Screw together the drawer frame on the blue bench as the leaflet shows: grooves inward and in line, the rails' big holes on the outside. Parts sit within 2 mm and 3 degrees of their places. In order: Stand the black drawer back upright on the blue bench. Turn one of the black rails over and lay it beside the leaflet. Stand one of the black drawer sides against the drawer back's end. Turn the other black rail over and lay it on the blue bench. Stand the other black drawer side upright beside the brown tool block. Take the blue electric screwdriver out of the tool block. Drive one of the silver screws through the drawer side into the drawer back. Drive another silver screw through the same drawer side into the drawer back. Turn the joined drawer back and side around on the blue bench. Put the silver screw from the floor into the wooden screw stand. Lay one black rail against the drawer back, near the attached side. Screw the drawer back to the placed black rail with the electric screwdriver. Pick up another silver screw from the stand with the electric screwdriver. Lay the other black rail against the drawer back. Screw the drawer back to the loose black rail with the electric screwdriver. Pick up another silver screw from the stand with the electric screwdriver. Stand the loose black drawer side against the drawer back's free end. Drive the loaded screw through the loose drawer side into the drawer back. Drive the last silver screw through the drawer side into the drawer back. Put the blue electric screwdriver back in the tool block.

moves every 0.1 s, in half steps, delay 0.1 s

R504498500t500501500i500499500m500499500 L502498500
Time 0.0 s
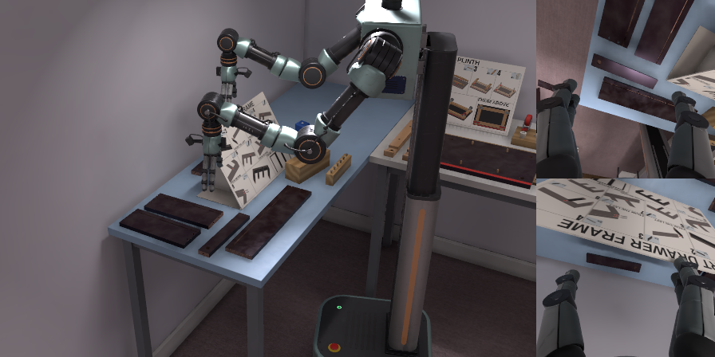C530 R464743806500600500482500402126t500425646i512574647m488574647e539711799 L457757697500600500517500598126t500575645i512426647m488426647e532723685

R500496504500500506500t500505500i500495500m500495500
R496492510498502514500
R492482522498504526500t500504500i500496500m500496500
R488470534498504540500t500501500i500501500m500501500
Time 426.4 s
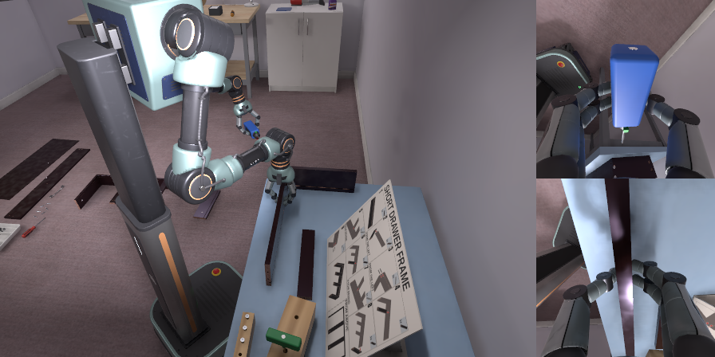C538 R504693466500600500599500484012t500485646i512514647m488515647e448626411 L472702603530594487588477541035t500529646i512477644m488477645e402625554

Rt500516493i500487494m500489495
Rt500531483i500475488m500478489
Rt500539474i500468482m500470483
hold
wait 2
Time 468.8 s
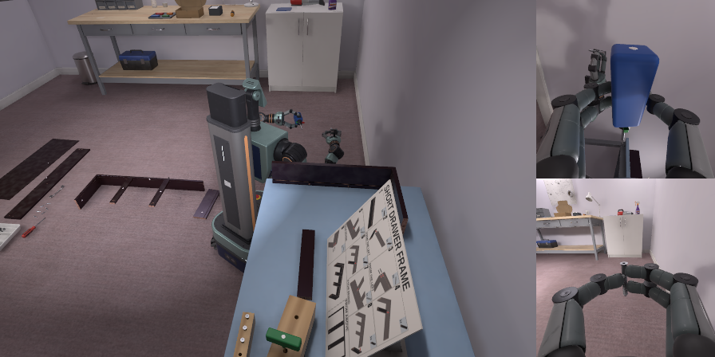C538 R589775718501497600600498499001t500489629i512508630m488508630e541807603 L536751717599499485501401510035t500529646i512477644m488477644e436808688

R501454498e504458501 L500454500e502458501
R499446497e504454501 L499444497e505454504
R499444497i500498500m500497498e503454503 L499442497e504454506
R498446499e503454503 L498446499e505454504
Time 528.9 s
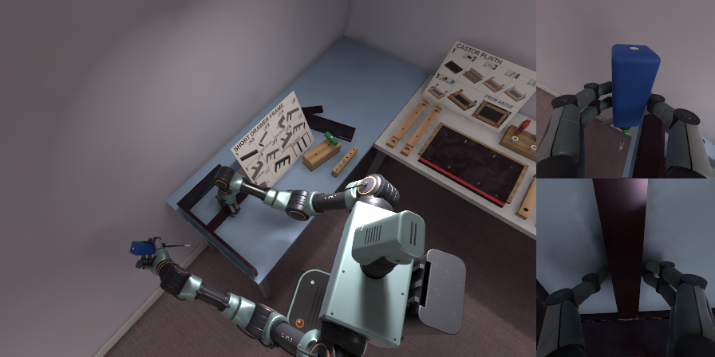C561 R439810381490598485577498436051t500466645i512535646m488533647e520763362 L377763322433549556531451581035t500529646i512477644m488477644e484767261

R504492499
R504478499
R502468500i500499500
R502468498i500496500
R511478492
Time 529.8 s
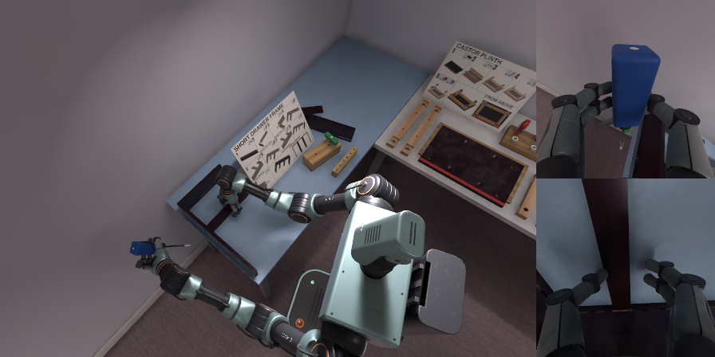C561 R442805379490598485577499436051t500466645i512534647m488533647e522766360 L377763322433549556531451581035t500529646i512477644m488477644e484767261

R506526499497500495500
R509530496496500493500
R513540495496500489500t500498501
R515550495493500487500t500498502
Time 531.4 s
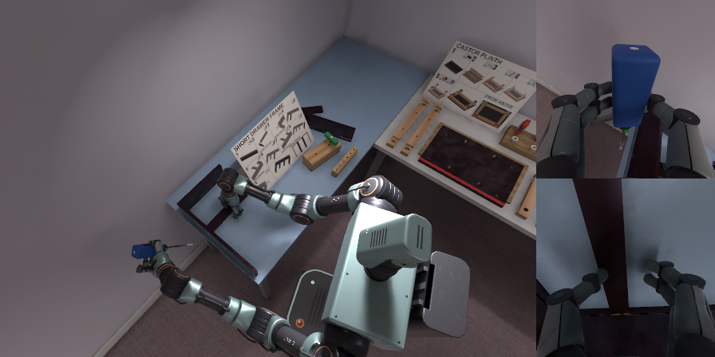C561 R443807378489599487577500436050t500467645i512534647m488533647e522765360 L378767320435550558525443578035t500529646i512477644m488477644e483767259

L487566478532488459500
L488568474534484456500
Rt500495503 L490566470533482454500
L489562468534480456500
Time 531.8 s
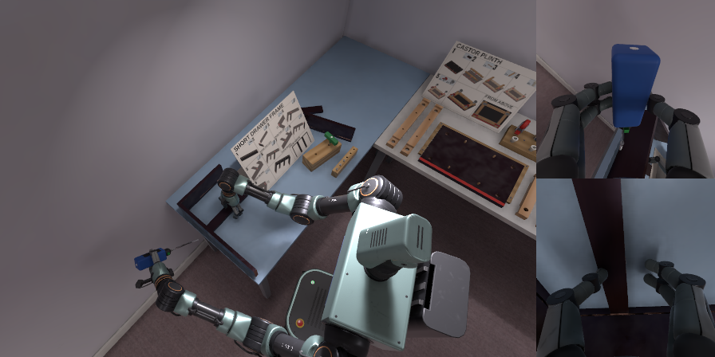C561 R443807378489599487577500436050t500466646i512534647m488533647e522766360 L377779315445553564500423564035t500529646i512477644m488477644e481767251

L489562466530480459500
L491566467525482464500
Rt500495503 L493568475521486471500
L495572485514490479500
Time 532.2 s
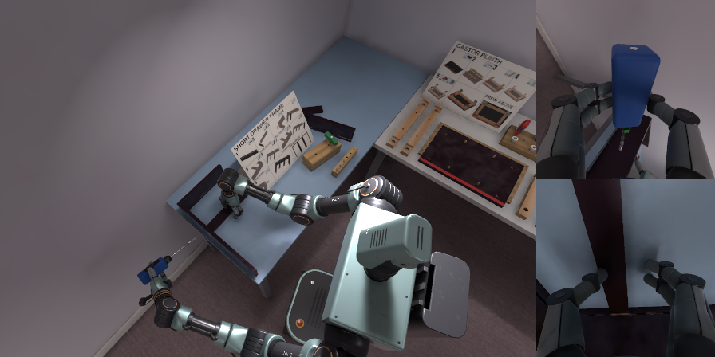C561 R443807378489599487577500436051t500466646i512534647m488533647e522766359 L376792307451553569469415543035t500529646i512477644m488477644e479768243

L497570496508494488500
Rt500495503 L504564509503496493500
L510550520
L514534528
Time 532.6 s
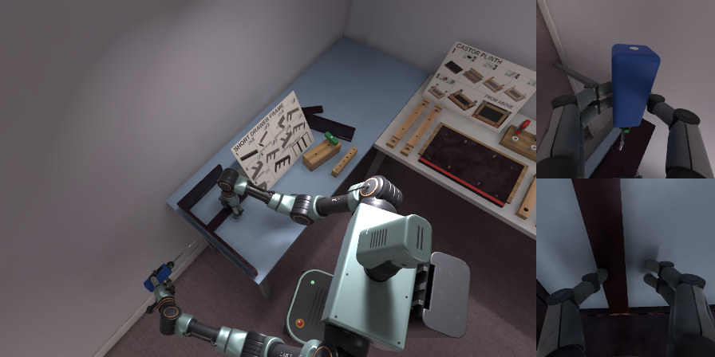C561 R443807378489599487576500436051t500466646i512534647m488533647e522766359 L376806305453553571458416534035t500529646i512477644m488477644e479768242

L516522529
L516510527
L511504522
Rt500494503 L508502519
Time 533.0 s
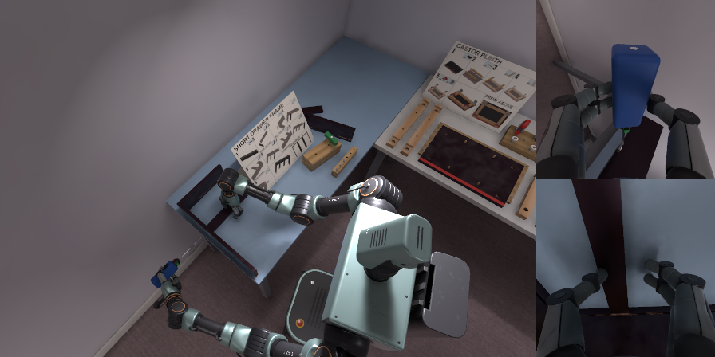C561 R443807378489599487577500436051t500466646i512534647m488533647e522766359 L380811309453553570458416535035t500529646i512477644m488477644e482770245

L503502514
hold
Rt500495503
hold
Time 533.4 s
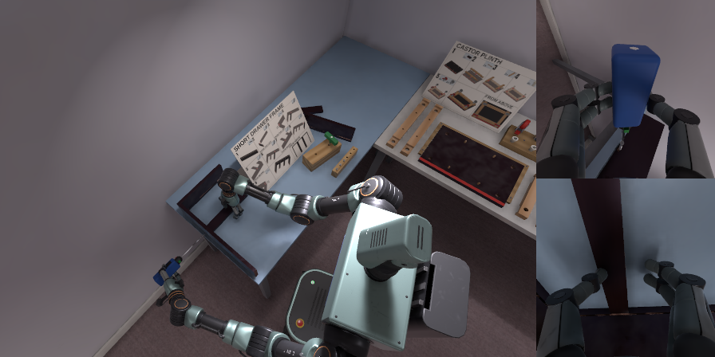C561 R443807378489599487577500436051t500465646i512534647m488533647e522766359 L382811311453553570458416535035t500529646i512477644m488477644e483771246

Rt500495502
hold
Rt500496502
Rt500496503
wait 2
Rt500497503
hold
L495506507
Rt500497504 L492508510
L492508510
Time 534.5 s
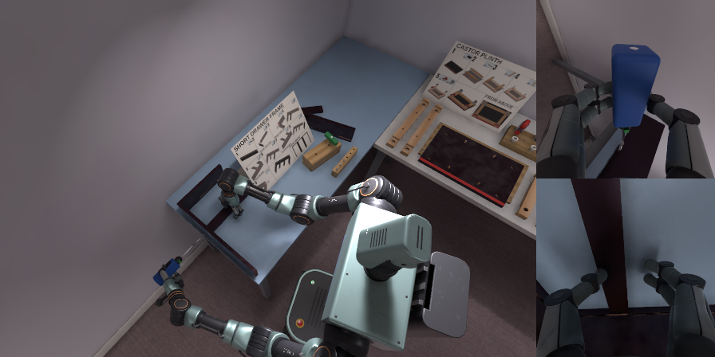C561 R443807378489599487577500436051t500465645i512534647m488533647e522766359 L381811312453553570458416535035t500529646i512477644m488477644e483770246

L493504508
Rt500497503
Rt500497503
hold
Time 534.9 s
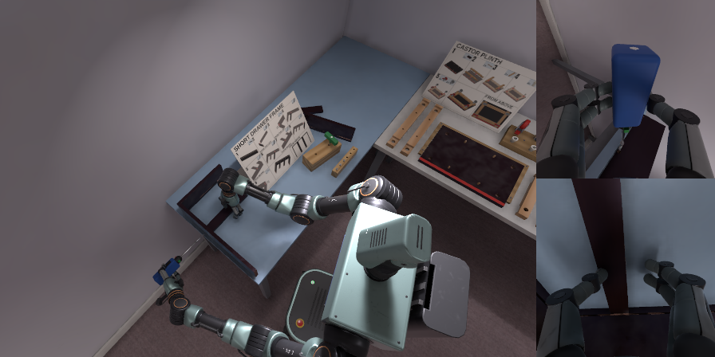C561 R443807378489599487577500436050t500466645i512534647m488533647e522766359 L381812312453553570458416535035t500529646i512477644m488477644e482770247

L497502507
L501500506
L504500507
L504502507
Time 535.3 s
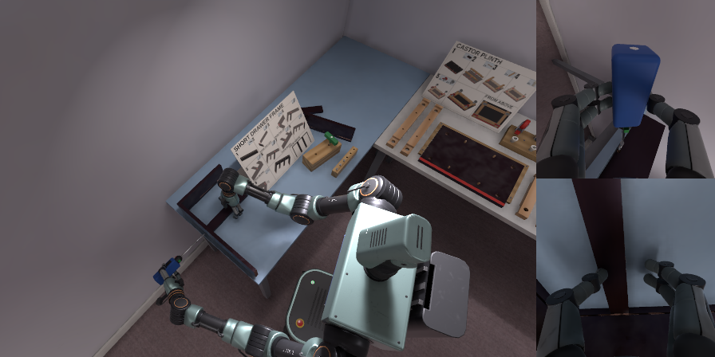C561 R443807378489599487577500436050t500466645i512534647m488533647e522766360 L381812312453553570458416535035t500529646i512477644m488477644e483770247

L502502510
L502504510
L502502510
Rt500498503 L500502508
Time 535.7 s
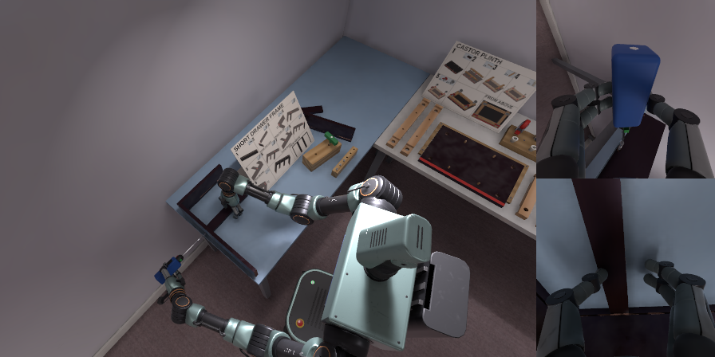C561 R443807378489599487577500436050t500466645i512534647m488533647e522766360 L383811313453553570458416535035t500529646i512477644m488477644e484771247

L500502508
L500502508
L500504510
hold
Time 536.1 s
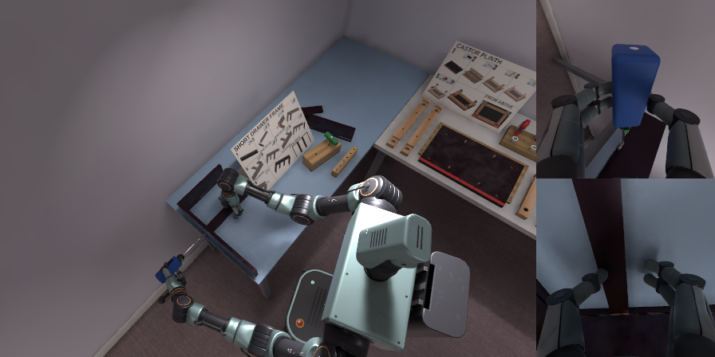C561 R443807378489599487577500436050t500466645i512534647m488533647e522766360 L383811314453553570458416535035t500529646i512477644m488477644e485771247

L500504508
L500504508
L502506508
L500508508
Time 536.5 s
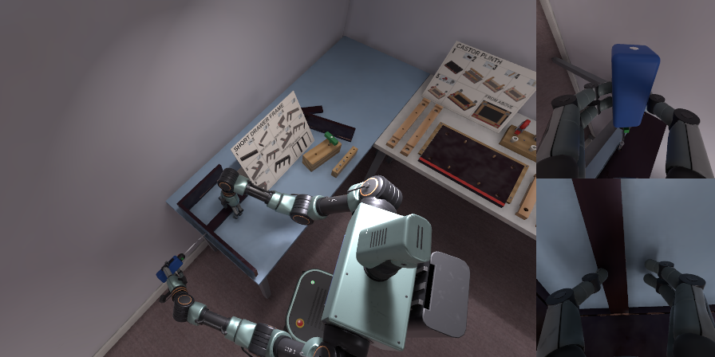C561 R443807378489599487577500436050t500466645i512534647m488533647e522766360 L384812315453553570458416535035t500529646i512477644m488477644e485772248

L500506508
L500506508
L499504506
L499504506
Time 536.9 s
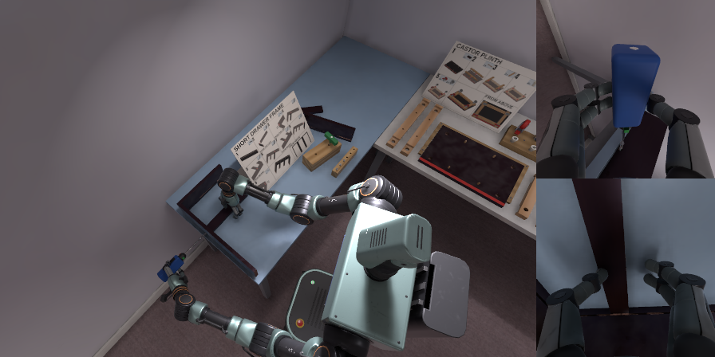C561 R443807378489599487577500436050t500466645i512534647m488533647e522766360 L384812315453553570458416535035t500529646i512477644m488477644e486772248

L499504506
Rt500497502
hold
hold
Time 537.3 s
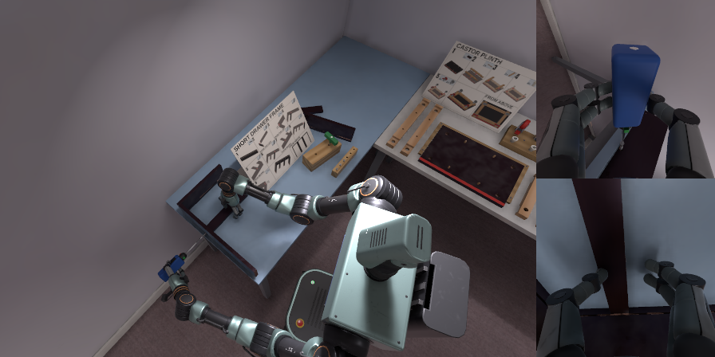C561 R443807378489599487577500436050t500466645i512534647m488533647e522766360 L385813316453553570458416535035t500529646i512477644m488477644e486772248

L497502505
L497502507
L502502510
Rt500498503 L505502513
L507502515
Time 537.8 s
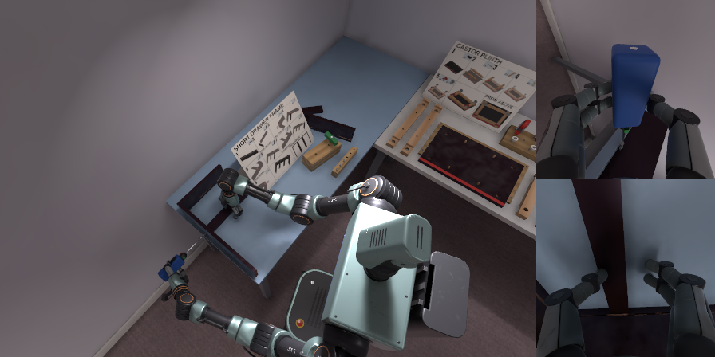C561 R443807378489599487577500436050t500466645i512534647m488533647e522766360 L385813316453553570458416535035t500529646i512477644m488477644e486772248

L506502517
Rt500498504 L506502517
L508502519
hold
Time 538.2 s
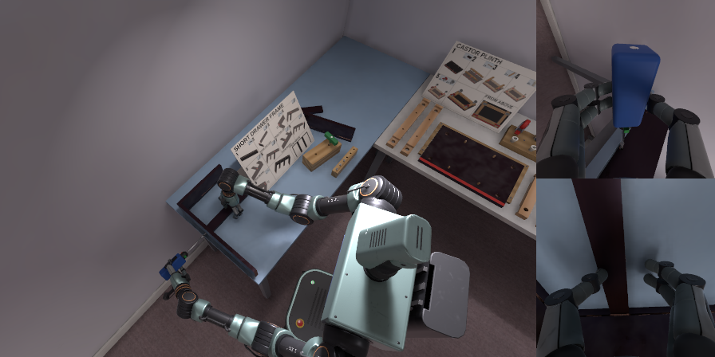C561 R443807378489599487576500436050t500466645i512534647m488533647e522766360 L386813317452553570458416535035t500529646i512477644m488477644e488773249

L508502519
Rt500497503 L508502521
hold
L508502521
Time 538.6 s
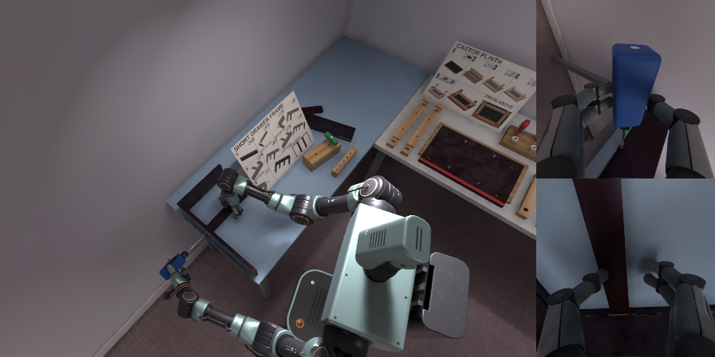C561 R443807378489599487576500435050t500467645i512534647m488533647e522766360 L387813317452554569458417535035t500530646i512477644m488478644e488773249

Rt500496503 L508502521
hold
L508502521
L508502519
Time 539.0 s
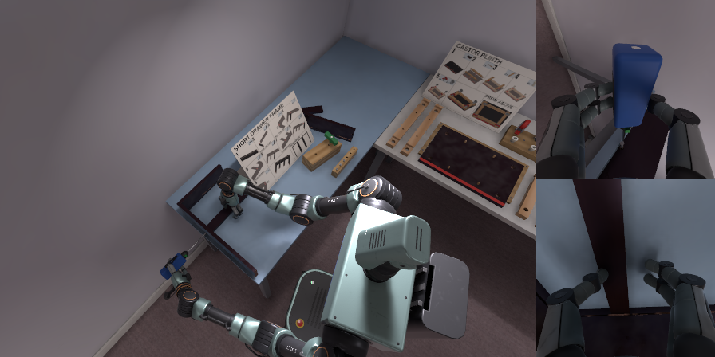C561 R443807378489599487576500435050t500467645i512534647m488533647e522766360 L387813318452554569457417535035t500530647i512478643m488478643e488773250

hold
Rt500496503
hold
hold
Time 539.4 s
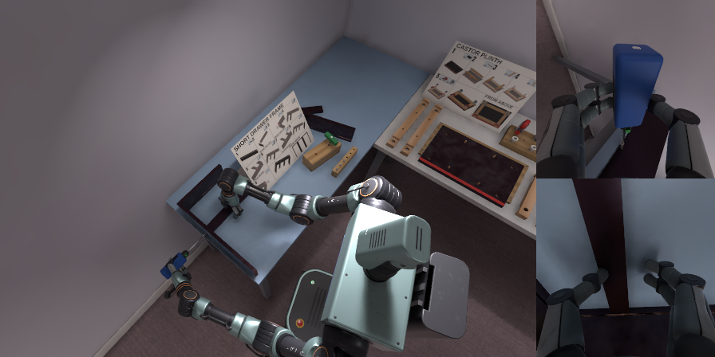C561 R443807378489599487576500435050t500467645i512534647m488533647e522766360 L387813318452554569457417535035t500531647i512478643m488479643e488773250

hold
Rt500495503
hold
hold
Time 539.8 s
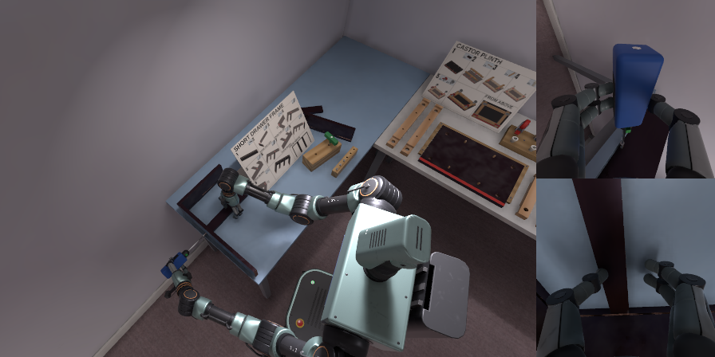C561 R443807378489599487576500436050t500466645i512534647m488533647e522766360 L388813319453554569457417535035t500531647i512479643m488479643e489773250

hold
hold
hold
hold
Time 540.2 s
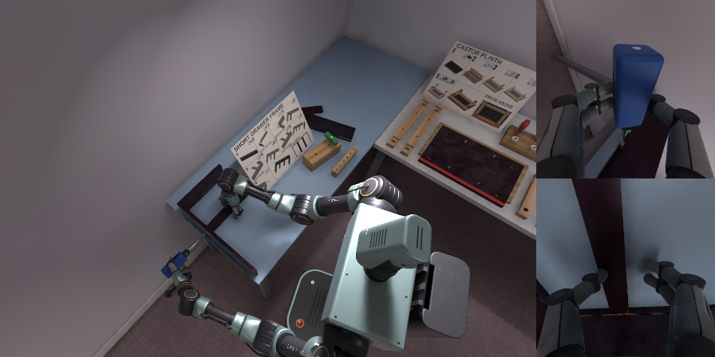C561 R443807378489599487577500436050t500466645i512534647m488533647e522766360 L388813319453555569457417536035t500531647i512479643m488479643e489773250

hold
hold
hold
hold
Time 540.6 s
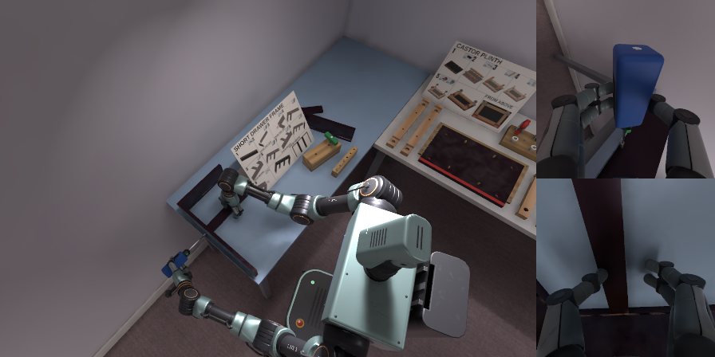C561 R443807378489599487577500436050t500466645i512534647m488533647e522766360 L388813319453555569456417536035t500531647i512479643m488479643e489773251

hold
hold
L497500507505500503500
Rt500496503
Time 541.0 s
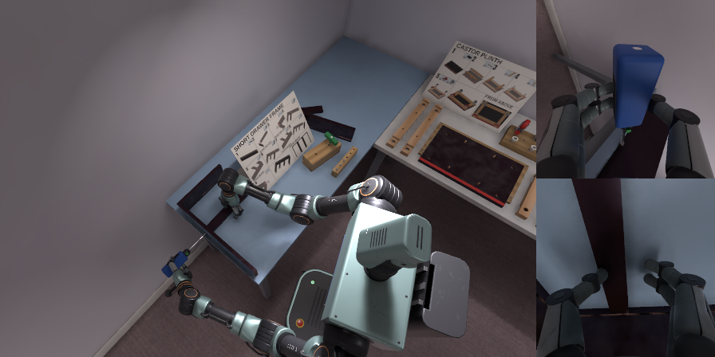C561 R443807378489599487577500436050t500466645i512534647m488533647e522766360 L388813320453555570456417536035t500531647i512479642m488479643e489773251

L497502505
hold
hold
hold
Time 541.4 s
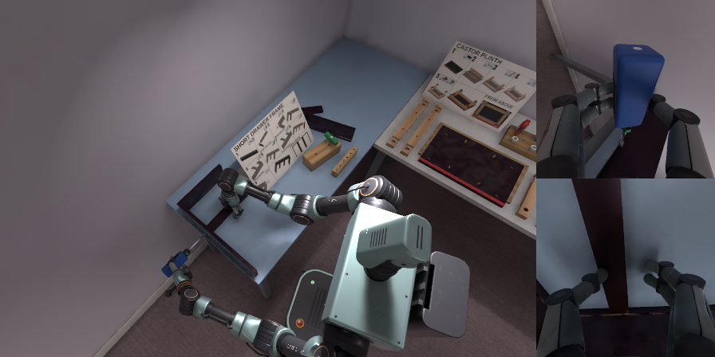C561 R443807378489599487577500436050t500466645i512534647m488533647e522766360 L388813320453554570457417535035t500531647i512479642m488479643e489773250

hold
L500502508t500456479i500530486m500530486
L504502511
L509502514504500501500
L512504516
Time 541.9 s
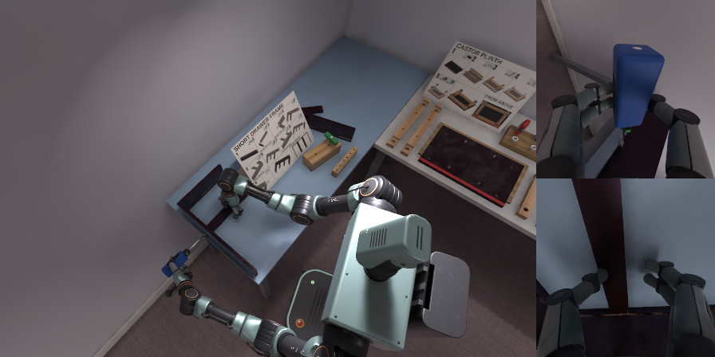C561 R443807378489599487576500436050t500466645i512534647m488533647e522766360 L389813320453554570457417535035t500531647i512479642m488479643e489774251

L510504518
L510504520
hold
L510504520
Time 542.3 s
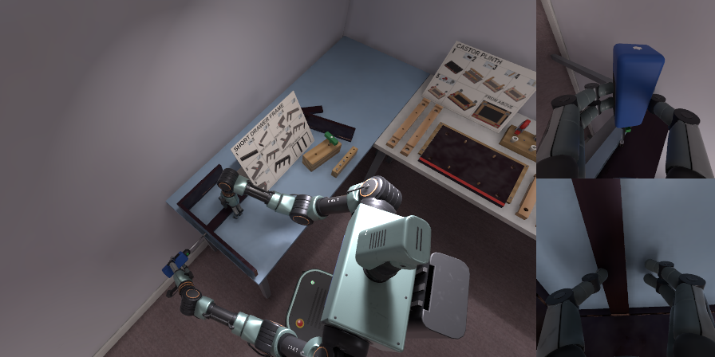C561 R443807378489599487576500435050t500466645i512534647m488533647e522766360 L389813319452553570457416534035t500531647i512479642m488479643e490774250

L511504522504502499500t500455475i500526492m500526492
hold
hold
hold
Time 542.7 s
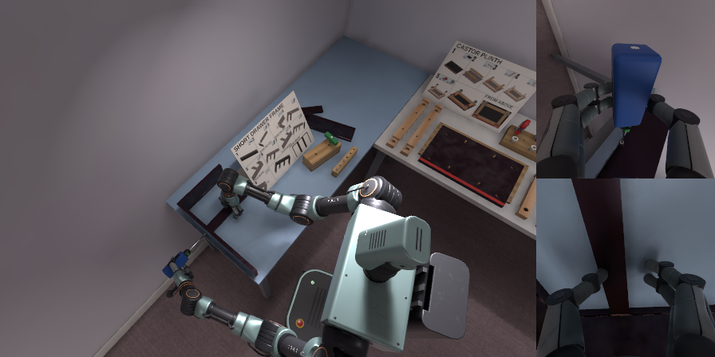C561 R443807378489599488576500435050t500466645i512534647m488533647e522766360 L389813320452553570457417534035t500529646i512476644m488477644e490774251

Lt500458478i500530489m500530489
L508502519
hold
L508502519
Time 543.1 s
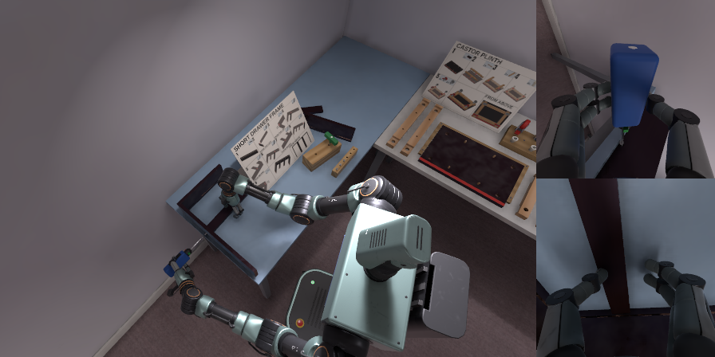C561 R444807378489599488576500435050t500466645i512534647m488533647e522766360 L390813320453553570457417535035t500528646i512476645m488476645e490774251

hold
L508504521
L508504521
hold
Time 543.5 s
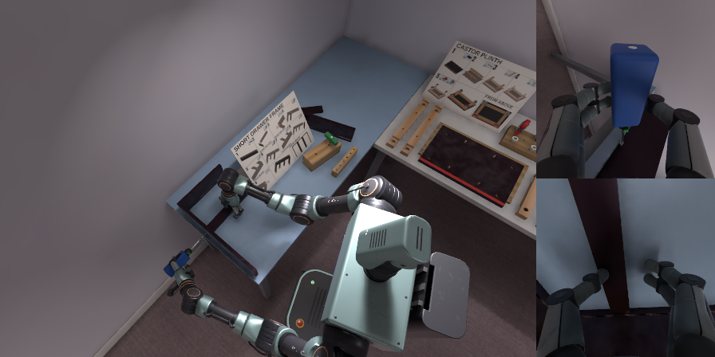C561 R444807378490599488576500435049t500468645i512534647m488533647e522766360 L390813321452554570457417535035t500528646i512476645m488476645e491774251

L508502521
Rt500493504
Rt500492504 L508502521
L510502520
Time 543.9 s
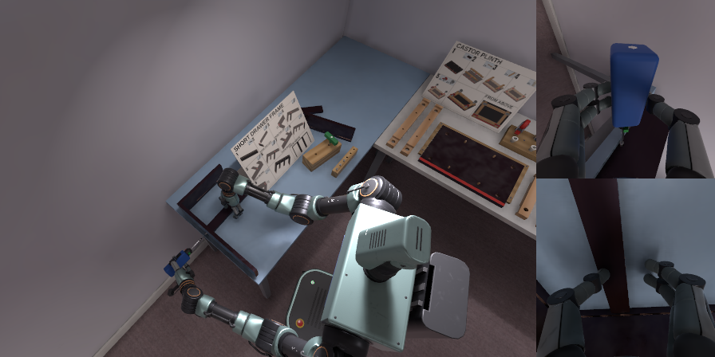C561 R443807378490599487576500435047t500469645i512534647m488533647e522766360 L390813321453554570457417535035t500528646i512476645m488476645e491774251

Rt500491504 Li500531488m500531488
Rt500490504 Li500530489m500530489
L508502521
hold
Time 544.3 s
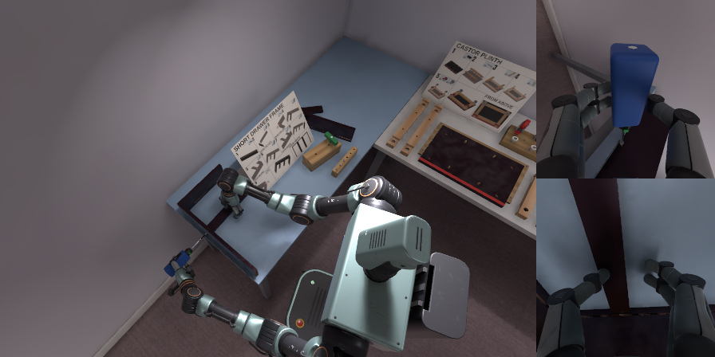C561 R443807378490599487576500435048t500469645i512534647m488533647e522766360 L390813321453554570457417535035t500528646i512476645m488476645e491774251

Rt500489503 L508502521
hold
Rt500488504 L508502521
Rt500489504 L509502523
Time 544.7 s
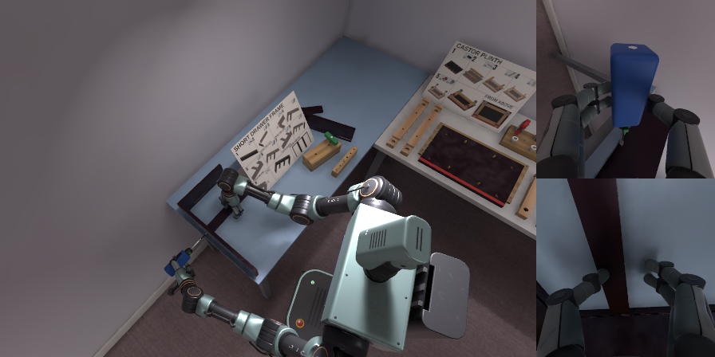C561 R444807378490599487576499435049t500468644i512534647m488533647e522766360 L391813321453554570457417535035t500528646i512476645m488476645e491774252

Rt500489504
hold
Rt500488504
L510502520
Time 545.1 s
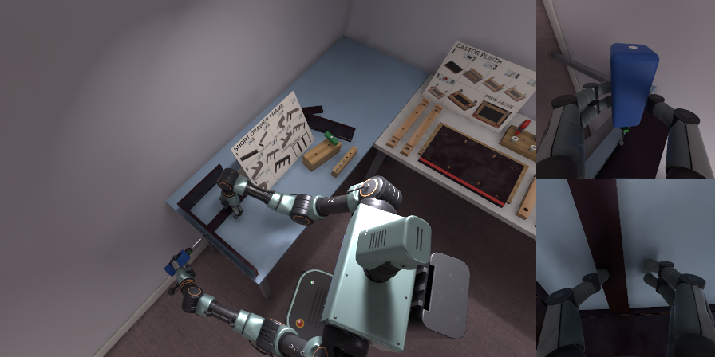C561 R444807378490599487576499435049t500468645i512534647m488533647e522766360 L391813321453554570457417535035t500528646i512476645m488476645e491774252

hold
hold
L508504521
Rt500488504 L508504521
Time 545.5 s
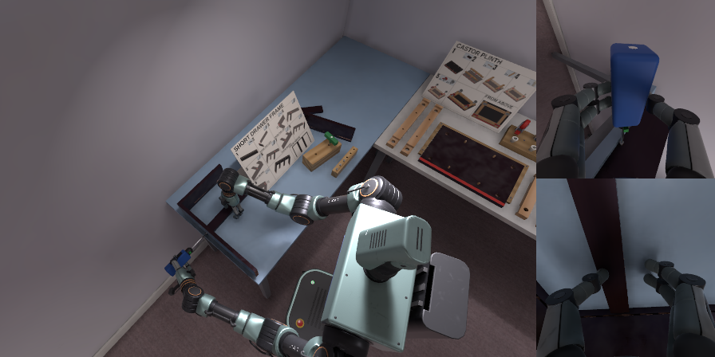C561 R444807378490599487576499435049t500468645i512534647m488533647e522766360 L391813321453554570457417535035t500528646i512476645m488476645e491775252

L508504521
L509504523
Rt500487504
hold
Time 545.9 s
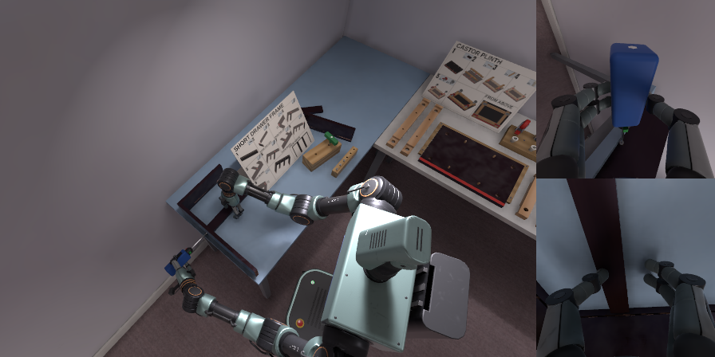C561 R444807378490599487576499435049t500468645i512534647m488533647e522766360 L391813322452553570457416535035t500528646i512476645m488476645e492775252

hold
hold
hold
hold
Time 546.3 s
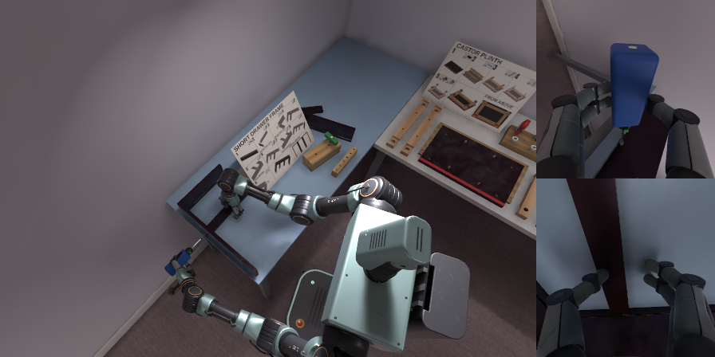C561 R444807378490599487576499435049t500467645i512534647m488533647e522766360 L391813322452554570457417535035t500528646i512476645m488476645e492775252

hold
hold
Rt500487504 L511502522
hold
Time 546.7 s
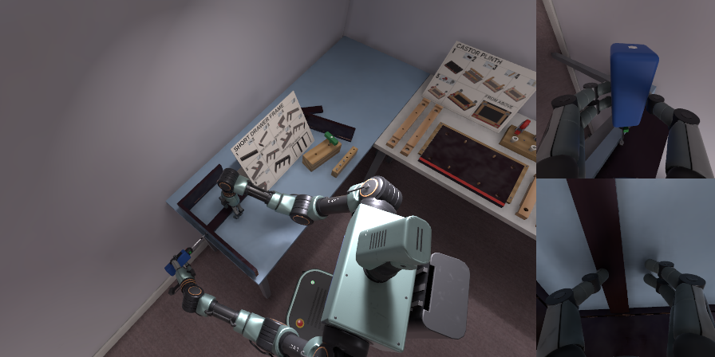C561 R444807378490599487576499435049t500467645i512534647m488533647e522766360 L391813322452554570457417535035t500528646i512476645m488476645e491775252

hold
hold
hold
hold
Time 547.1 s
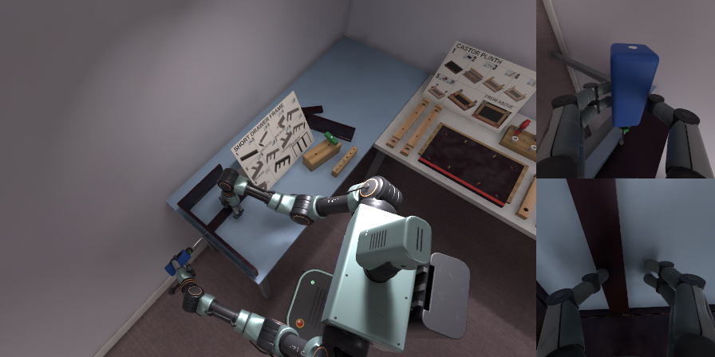C561 R444807378490599487576499435049t500467645i512534647m488533647e522766360 L391813322452554570457417535035t500528646i512476645m488476645e492775252

hold
hold
Rt500487504
L508504521
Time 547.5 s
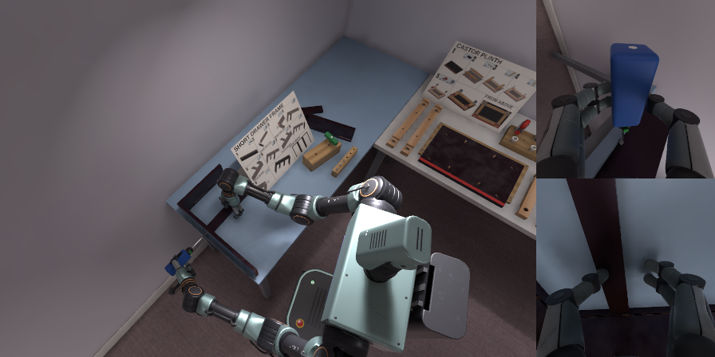C561 R444807378490599487576499435049t500467645i512534647m488533647e522766360 L391813322453554570457417535035t500528646i512476645m488476645e492775252

hold
hold
L508506521
L509506523
L509506523
